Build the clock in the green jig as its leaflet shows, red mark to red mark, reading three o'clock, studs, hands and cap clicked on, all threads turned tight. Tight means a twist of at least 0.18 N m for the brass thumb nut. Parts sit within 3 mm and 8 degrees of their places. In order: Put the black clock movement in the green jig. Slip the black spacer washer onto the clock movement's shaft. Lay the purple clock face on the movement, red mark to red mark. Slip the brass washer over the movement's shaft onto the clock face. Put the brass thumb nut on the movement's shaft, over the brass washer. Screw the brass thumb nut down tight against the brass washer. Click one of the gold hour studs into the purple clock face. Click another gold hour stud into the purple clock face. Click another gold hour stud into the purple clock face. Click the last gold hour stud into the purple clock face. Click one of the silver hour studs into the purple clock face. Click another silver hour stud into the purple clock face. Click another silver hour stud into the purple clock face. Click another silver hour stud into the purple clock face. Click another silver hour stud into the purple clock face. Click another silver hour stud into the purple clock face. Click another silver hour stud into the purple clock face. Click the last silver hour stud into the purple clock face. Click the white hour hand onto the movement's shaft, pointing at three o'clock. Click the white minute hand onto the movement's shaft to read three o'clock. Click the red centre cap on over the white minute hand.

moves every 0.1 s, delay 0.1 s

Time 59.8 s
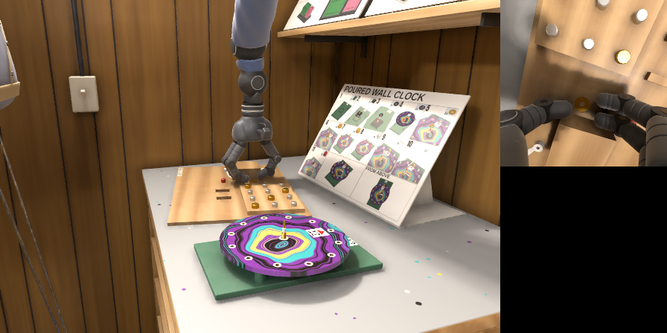C516 R505583509500600500408500460031t500473658i515526660m485526660e515431423

R499501500
R499501501
R498501501
R499499500
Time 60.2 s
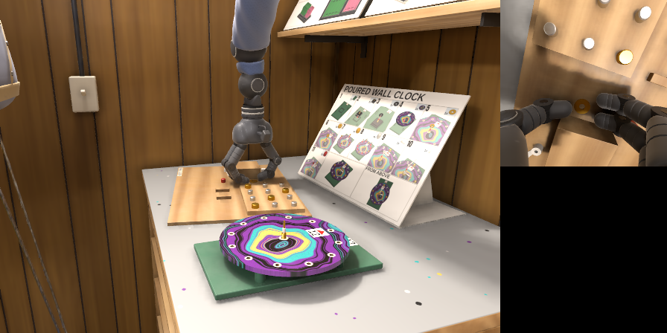C516 R505584509500600500408500460031t500473658i515526660m485526660e515432423

Ri500500501
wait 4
R498499501t500505500i500495500m500495500
hold
Ri500495500
